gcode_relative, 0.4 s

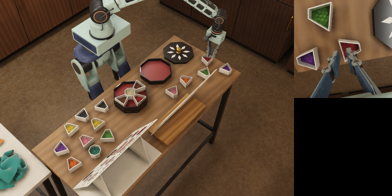R 535 404 77, -1 -1 -100, -100 -7 1, 20. Base. Camera 1196 -950 1479, -41 47 -78, 75 66 1

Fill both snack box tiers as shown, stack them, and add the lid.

G91 G1 X1.5 Y0.8 Z-5.2 A0.2 B0.1 C0.0 S20.0
